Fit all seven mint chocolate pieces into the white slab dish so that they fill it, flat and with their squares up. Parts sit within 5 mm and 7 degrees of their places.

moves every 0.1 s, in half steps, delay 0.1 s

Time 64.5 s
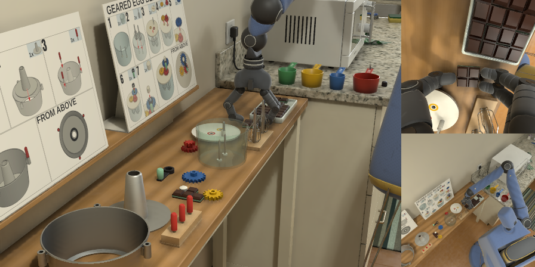C521 R540655676500600500597500478041t500467659i515531660m485531660e612507732

Ri500495500m500495500
Rt500500499i500498499m500498499
Rt500502498i500497498m500497498
Rt500504497i500496498m500496498
hold
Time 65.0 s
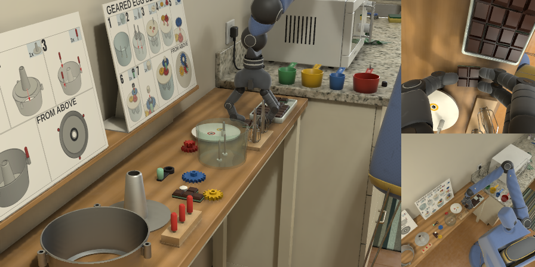C521 R540655676500600500597500478039t500469659i515530660m485530660e612507732

Rt500506498i500496499
hold
hold
Rm500496499
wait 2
R499492496
R502482498
R505468507
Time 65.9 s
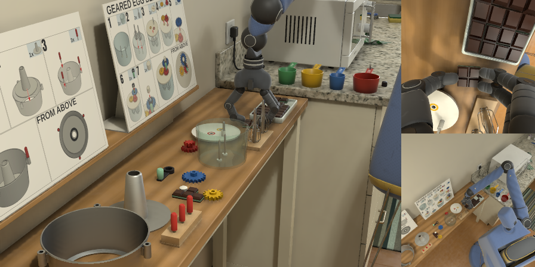C521 R540655676500600500597500478038t500469659i515530660m485530660e613507732

R511460521500502500500
R520458548500506500500e549478524
R534466576500510498500e565480538
R545478603500510498500e579490554
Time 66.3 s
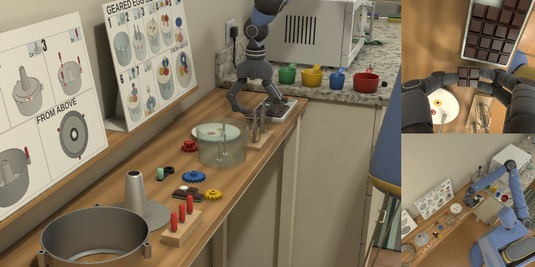C521 R543647683500600500597500475038t500469659i515530660m485530660e623502737

R551490617500512500500e584500562
R551498615502512500500
R545500601502510500500
R531504573502508498500
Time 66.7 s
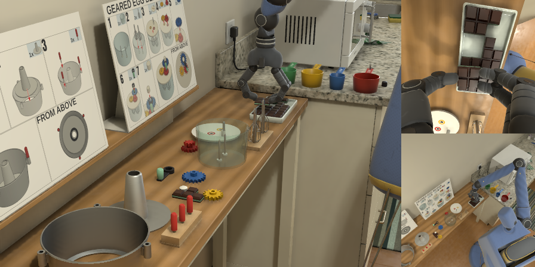C521 R553646707500600500594500467038t500469659i515530660m485530660e641502749

R520508546502506498500
R508508519
R502506504
Re498500498
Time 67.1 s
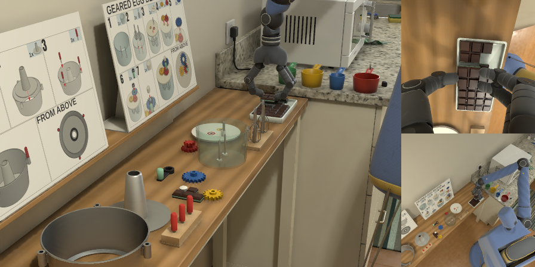C521 R557648716500600500593500464038t500469659i515530660m485530660e644504752

hold
hold
hold
hold
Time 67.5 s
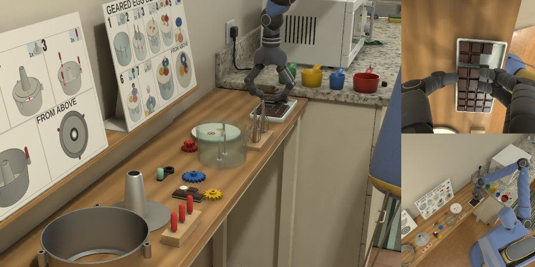C521 R557648716500600500593500464038t500469659i515530660m485530660e644503751

R500500498501502504500
R500504498499502506500
R501506496499502504500
R499506496
R499506496
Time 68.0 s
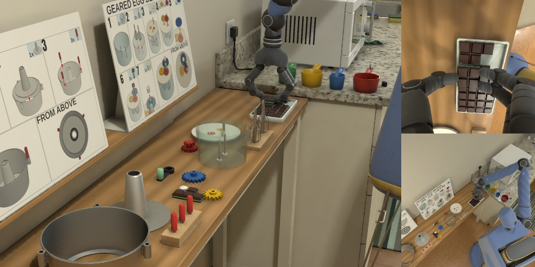C521 R557649716498600500593502463038t500469659i515530660m485530660e645505753

R499506496
R502506498
R502504498
hold
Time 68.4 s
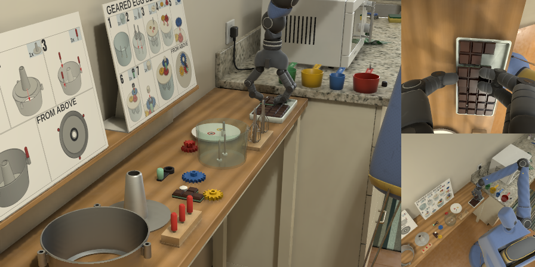C521 R557651716498600500593502463038t500469659i515530660m485530660e644506754

hold
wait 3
R500498498t500503499i500498500m500498500
Rt500499500i500499500m500499500
Rt500498500i500502500m500502500
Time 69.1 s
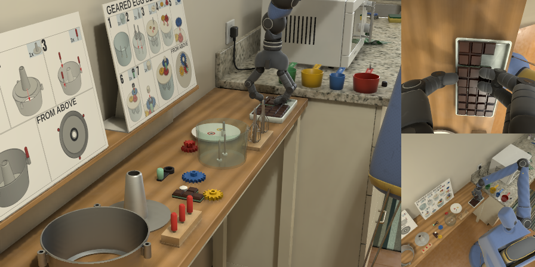C521 R557651716498600500593502463038t500469659i515530660m485530660e644506754

Rt500497500i500503500m500503500
Rt500497500
hold
hold
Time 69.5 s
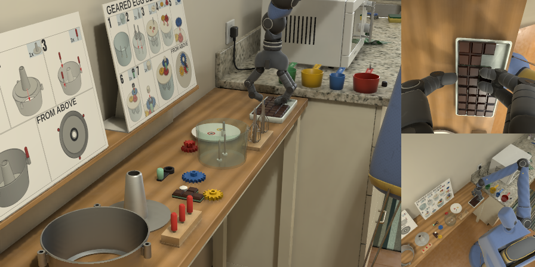C521 R557651716498600500593502463045t500466659i515533660m485533660e644506754

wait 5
R499490496
R499478496
R499462496500500502500
R501448496501502504500t500498500i500501500m500501500e527474493
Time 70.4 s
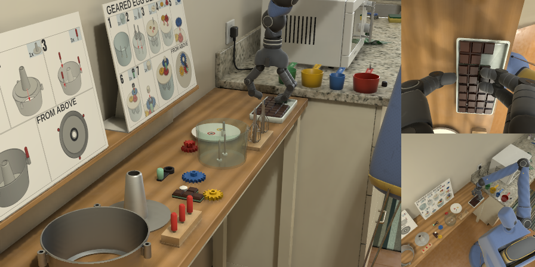C521 R557647716497600500593502463045t500466659i515533660m485533660e646504753

R499440490503510512500
R494440481504522520500
R487442463502540530500
R479442448497556537500e545488506
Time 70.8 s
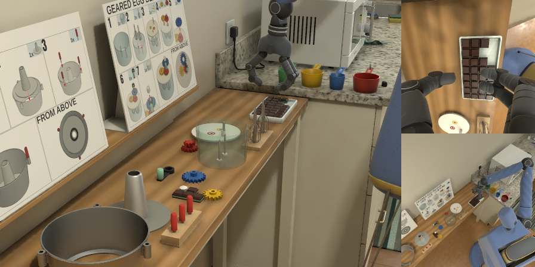C521 R555635712484599503584515449047t500464659i515534660m485534660e655499753

R476442437491568541500e532500512
R473442431487572544500e512534535
R473446433481572543500e501548540
R472450439477566543500e490530519
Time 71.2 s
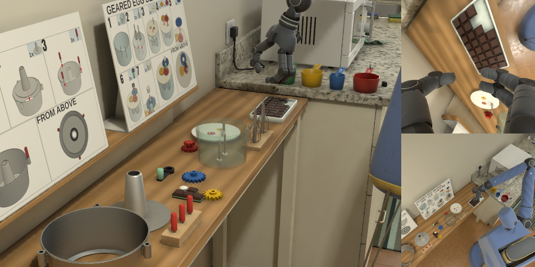C521 R549624699459591510542528414047t500464659i515534660m485534660e658502757

R472450441475560541500
R477450442475554539500
R484460454480540531500
R490472471486524520500
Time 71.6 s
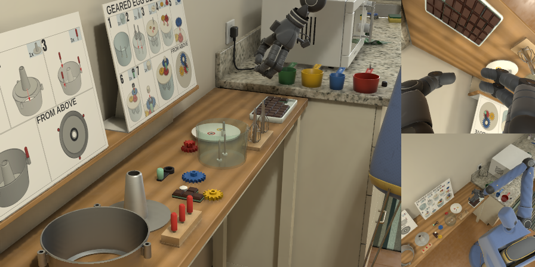C521 R544614689441579515499518402047t500464659i515534660m485534660e654499753

R495486489493510509500
hold
hold
hold
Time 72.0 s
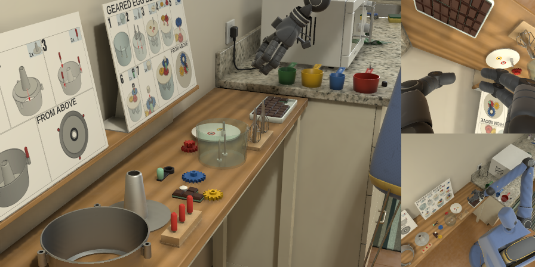C521 R543612688438577515494514401047t500464659i515534660m485534660e654499752

hold
hold
B499502503
B496512514
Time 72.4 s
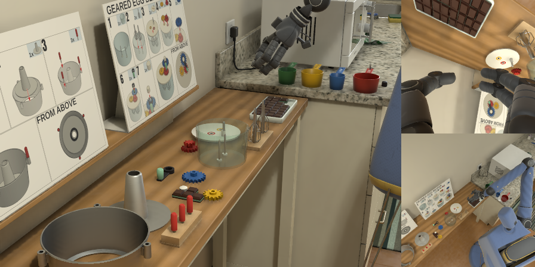C521 R543612687438577515494514401047t500464659i515534660m485534660e654499752

R499498494 B492527530
B487540546
B483549557
B482554562
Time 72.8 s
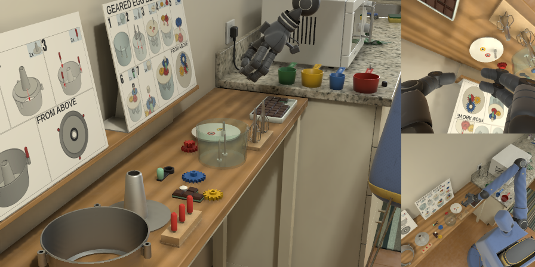C521 R526612657437577507507514401047t500464659i515534660m485534660e627498734

B483552559
B485544551
B489532538
R504498503498500502500 B495517520
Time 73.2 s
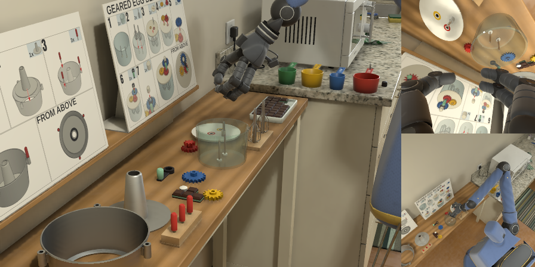C521 R511612618437577498520515403047t500464659i515534660m485534660e601498711

hold
hold
hold
hold
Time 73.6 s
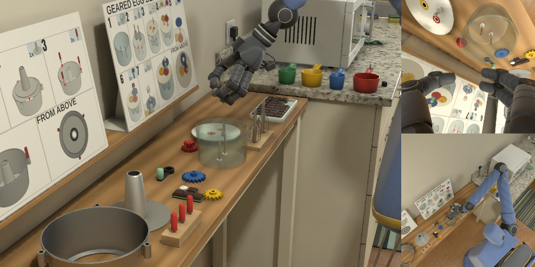C521 R511612617436577497521514403047t500464659i515534660m485534660e599499709

hold
hold
hold
hold
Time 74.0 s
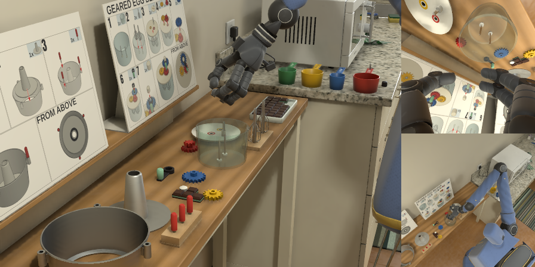C521 R510612616436577497521514403047t500464659i515534660m485534660e599499709

hold
hold
R498496488498502500500
R497496478496506501500
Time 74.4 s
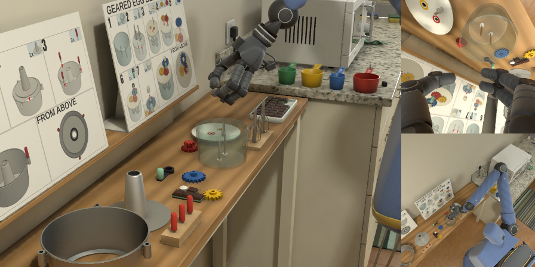C521 R510612615436577497521513403047t500464659i515534660m485534660e599499709

R493494457488512500500
R486492433482516498500
R479494410473518497500e450500454
R476498392468520498500e443506451
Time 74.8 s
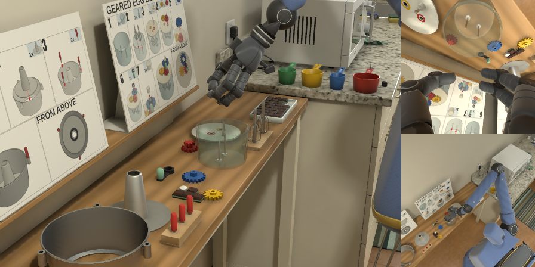C521 R507611603437577494511501401047t500464659i515534660m485534660e591497700

R475508384463522497500e433520452
R475522382463520495500e425534451
R473542382466522488500e414542442
R473562384473522477500e404552429
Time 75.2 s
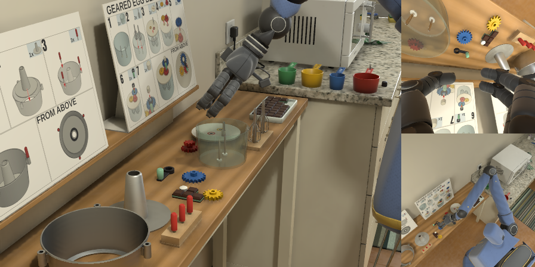C521 R502616579439578485493476403047t500464659i515534660m485534660e575502687

R474576392485524458500e402552412
R476584408498524438500e404554397
R480586434511520430500e411556386
R485584458518514431500e419560383
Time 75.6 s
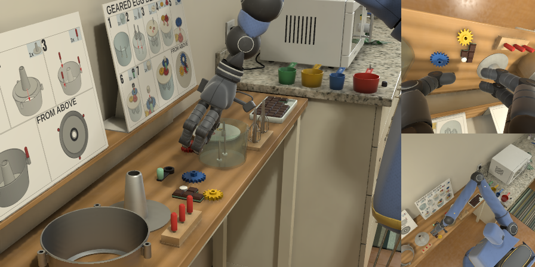C521 R497634561471595490468481407047t500464659i515534660m485534660e555512664

R493576479517508445500e435554403
R499568490511502462500e453550429
R500550498506500483500
R502530500503500496500
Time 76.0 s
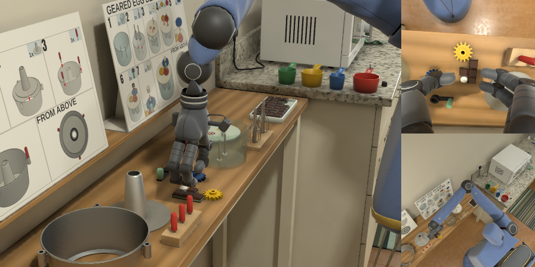C521 R497649558500600500462500407047t500464659i515534660m485534660e545522649

R502510502
hold
R502498500
hold
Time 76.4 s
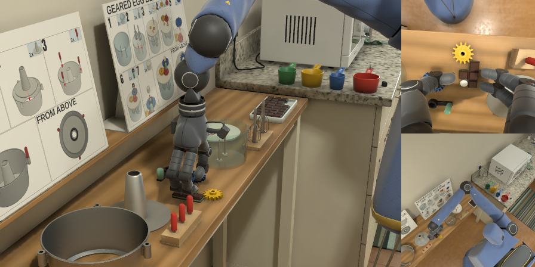C521 R497650558500600500462500407047t500464659i515534660m485534660e544523648

hold
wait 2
R501504496
R503510494
R503516494500500498500
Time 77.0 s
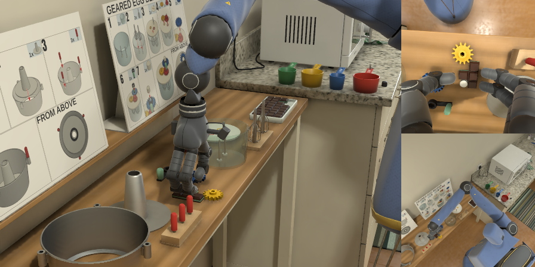C521 R497651558500600500462500407047t500464659i515534660m485534660e544524648

R504518498
R502516498
R502512500
hold
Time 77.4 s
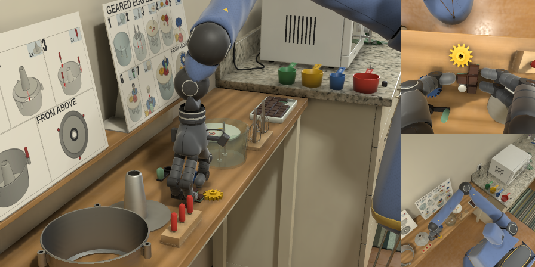C521 R497655557501600500462500407047t500464659i515534660m485534660e542526648

R502500500
hold
Rt500508500i500495500m500496500
Rt500510500
Ri500495500m500495500
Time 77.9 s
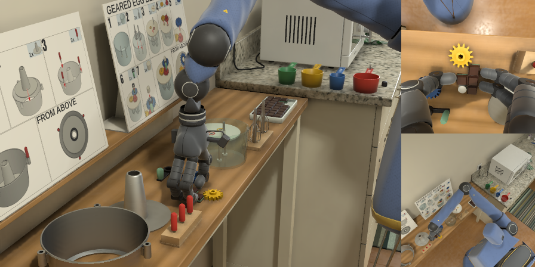C521 R497655557501600500462500407039t500469659i515531660m485532660e542526648

Rt500499500i500499500m500495500
Rt500500498i500497499m500498499
Rt500502497i500496498m500497498
Rt500506497i500496498m500497498
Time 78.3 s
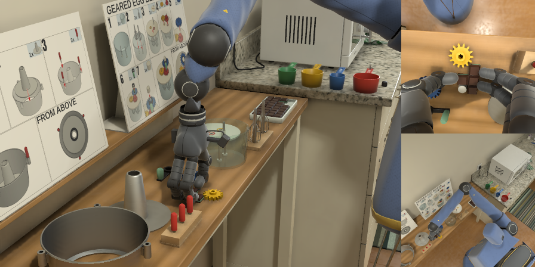C521 R497655558501600500462500407039t500469659i515530660m485530660e542526648

hold
hold
Ri500496499
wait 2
R501488496
R503472494
R503450494498500502500e514470502
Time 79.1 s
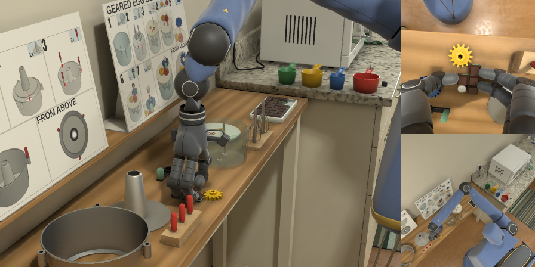C521 R497653557501600500462500407038t500469659i515530660m485530660e543525648

R504432498498498502500
R507422509499494504500
R515422524499490506500
R524422545497482510500
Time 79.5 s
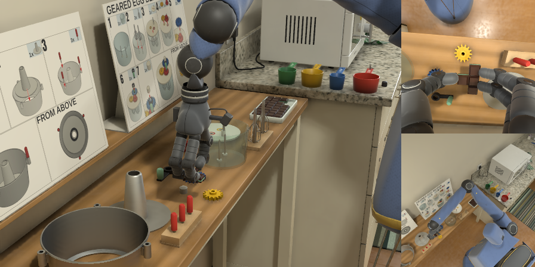C521 R499638559497600499466498406038t500469659i515530660m485530660e549515652

R533422568498476512500e565440585
R546424591500470512500e581438601
R554432606502470512500e589446612
R557454616502470512500e590464620
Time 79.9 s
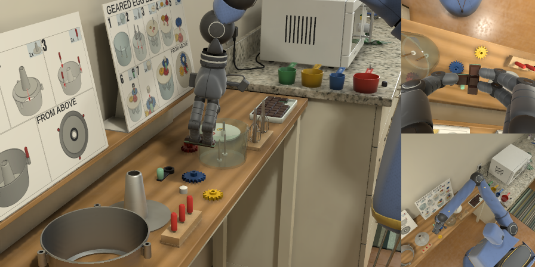C521 R507623576488599497486495401038t500469659i515530660m485530660e565503672

R558476622505470511500e587478618
R558492624507470509500e586488610
R558496622509470507500e588494604
R559498620510470503500e589498598
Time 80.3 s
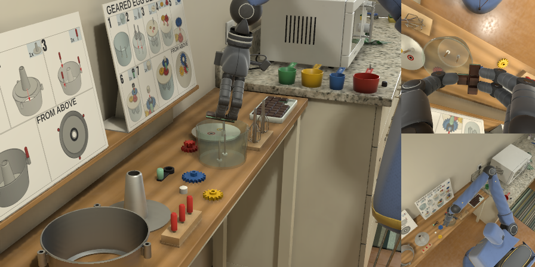C521 R519620603480598497508498400038t500469659i515530660m485530660e584499696

R559500620512470500500e590502589
R557498620512470498500e593504585
R558500622514470498500e597508583
R558498622514470498500e598512576
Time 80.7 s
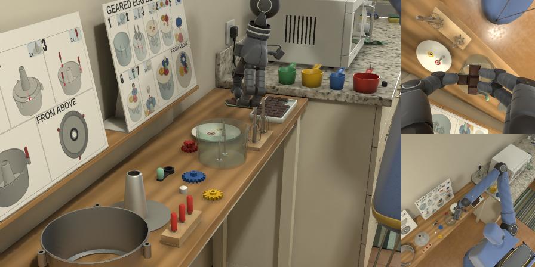C521 R531620628479598499530506405038t500469659i515530660m485530660e605500714

R557498620514470496500e602516574
R557498620513472494500e604520570
R557498620514472496500e607526565
R557498620514470496500e609530563
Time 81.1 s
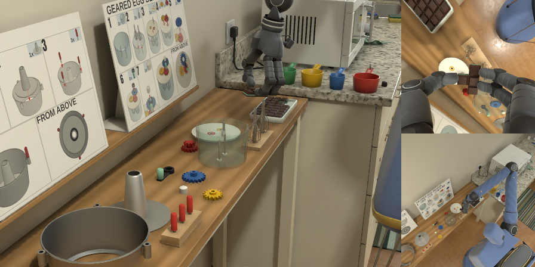C521 R543621654480598503549513414038t500469659i515530660m485530660e628504729

R558498622513470494500e608532557
R557498620513472492500e605538551
R555496620513472490500e602542546
R555496620510470487500e600546544
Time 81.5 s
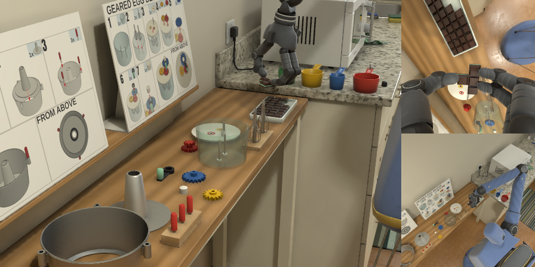C521 R555621680483598507568516428038t500469659i515530660m485530660e651512741

R556498622506470485500e595546536
R555506620504472485500e587550533
R553514614504472485500e574552529
R547534601502470486500e558558529
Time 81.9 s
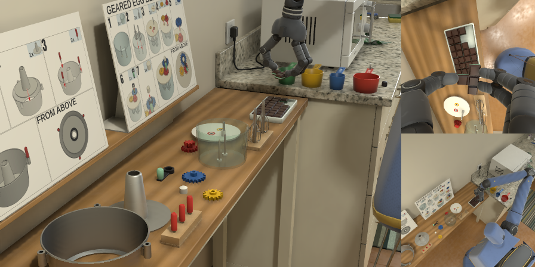C521 R567622705490599505583511445038t500469659i515530660m485530660e670523748

R539556588498472486500e541556525
R531574567497476488500
R520580544497482490500
R511576523499490492500
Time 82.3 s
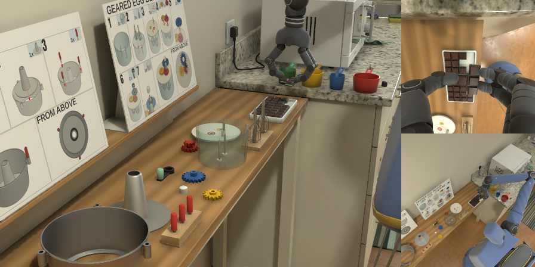C521 R573637719498600501592503461038t500469659i515530660m485530660e676534753

R505566507
R500544500e491518507
R502524498500500500500
R502508498
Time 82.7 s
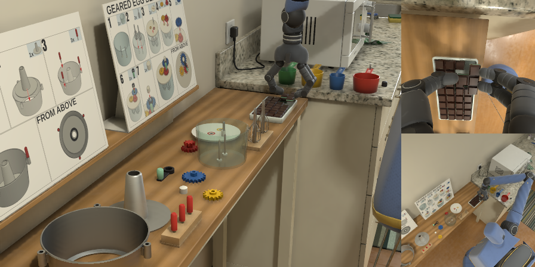C521 R574648721500600501593500462038t500469659i515530660m485530660e673537754

hold
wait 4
R499496496
hold
hold
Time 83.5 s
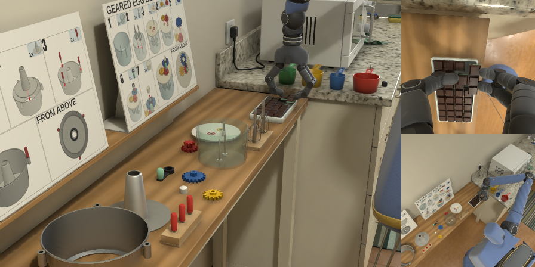C521 R574648721500600500593500462038t500469659i515530660m485530660e673538755

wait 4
R496498501
R492498503
R492500503
R496502502
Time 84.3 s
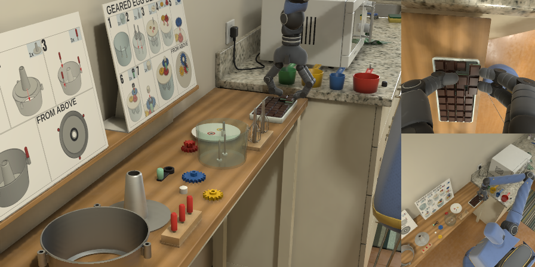C521 R573648721500600500593500462038t500469659i515530660m485530660e672538755

R498504500
R500504498
R502504498
R502502498
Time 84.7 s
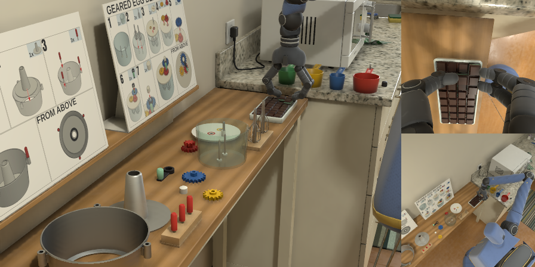C521 R572650722500600500593500462038t500469659i515530660m485530660e672538755

R500502498
R500502498
hold
hold
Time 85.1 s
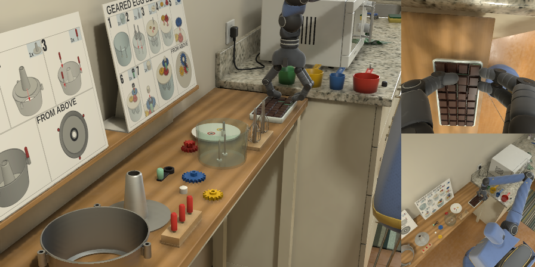C521 R572651722500600500593500462038t500469659i515530660m485530660e672539755

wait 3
Rt500503499i500498499m500498499
Rt500499500i500499500m500499500
Rt500498500i500502500m500502500
Rt500497500i500503500m500503500
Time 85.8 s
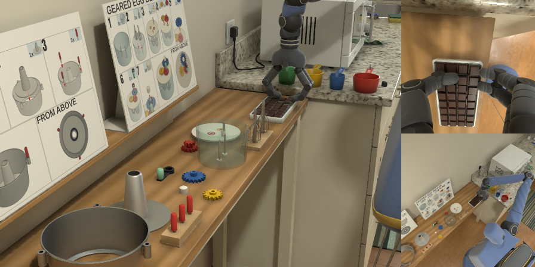C521 R572651722500600500593500462039t500469659i515530660m485530660e672539755

Rt500497500
Ri500502500
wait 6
R501488496
R501476496
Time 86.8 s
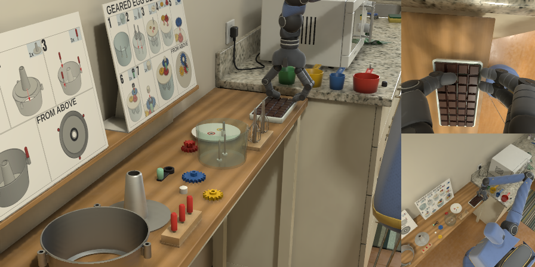C521 R572651722500600500593500462045t500466659i515533660m485533660e672539755

R501460496
R499446496e511480493
R500438498502498502500e515476490
R500436498507498505500t500498501i500503502m500503502e521480491
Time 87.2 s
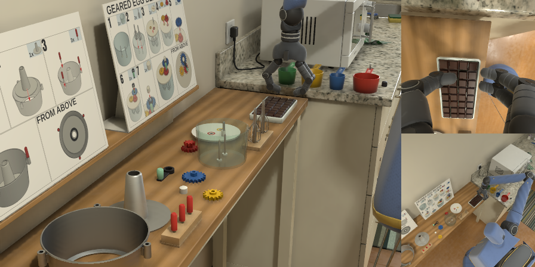C521 R572642722499600501593501462045t500466659i515533660m485533660e674534753

R501438496516500514500t500495508i500511515m500511515e535490494
R498438498527500525500t500481517i500514516m500514516e547492492
R493438507539500535500t500482516i500512512m500512512
R486440514543500541500t500487509i500509505m500508505
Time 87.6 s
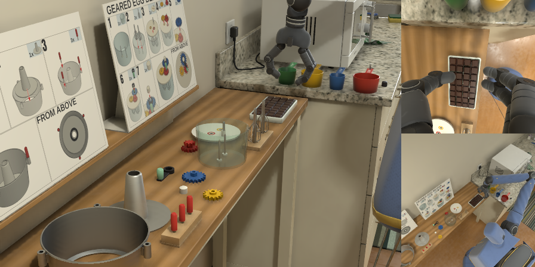C521 R572630723486598515592518464069t500454671i515546675m485546674e683532751

R478442521543500541500t500492503i500506502m500506502
R476448521539500535500t500498500m500504502e524504499
R482460514527500525500t500500499e516502498
R489472507516500516500e514504498
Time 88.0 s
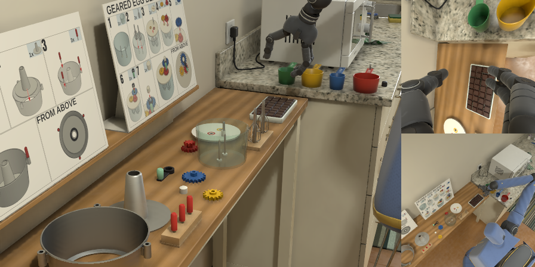C521 R567618728462583541582551474086t500444677i515552678m485553678e687531751

Re508510503
R500494498
R499498496502500502500
hold
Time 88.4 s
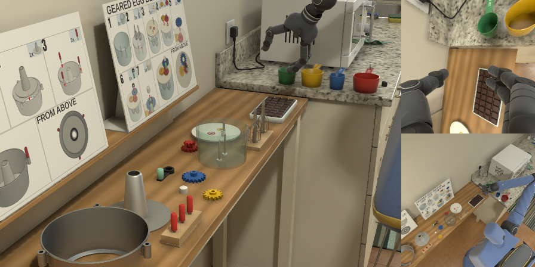C521 R566616729458579544580556476085t500445676i515553678m485553678e688531750

hold
hold
R502496498
hold
hold
